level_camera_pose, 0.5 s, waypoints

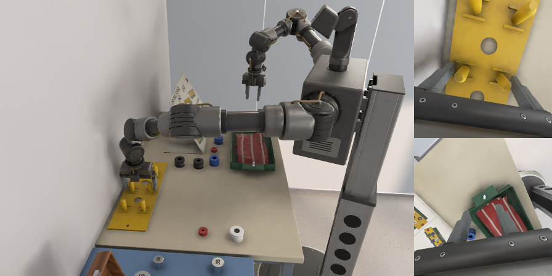R 236 647 1559, 0 100 0, 91 0 -42, 48. L -262 809 1035, 2 98 21, 100 0 -8, 106. Base. Camera 838, 0 49 87, 100 0 0
R559662640500600500591500458048 L435702509502598521600500492106 B500500500

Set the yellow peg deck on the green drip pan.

L435703509502598521600500492068
